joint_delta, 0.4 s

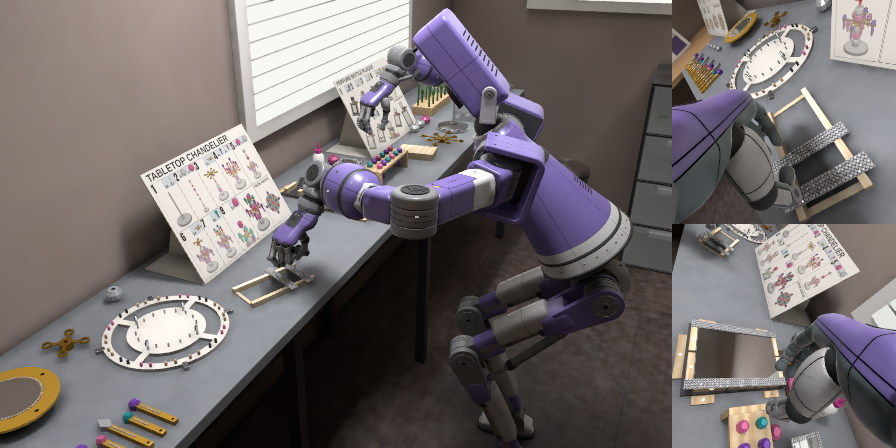R joints 148 74 -83 116 107 -74 1, 471 -231 203, 0 0 -100, 71 70 0, 35, tips 15 22 125, 23 71 125, 6 72 126, -10 40 66. L joints 140 66 -104 108 60 -91 97, 548 371 55, -2 -3 -100, -58 -82 4, 16, tips 17 -25 107, 17 -69 108, 7 -43 74, -10 -40 66. Torso joints 254. Base. Camera 76 1629 827, 25 -86 -45, -97 -26 -3

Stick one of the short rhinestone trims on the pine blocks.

R500500500500500500500501t500499500i500499500r500500500 L467469497447486537500499t500500500i500500500m500500500r500500499 B500500500
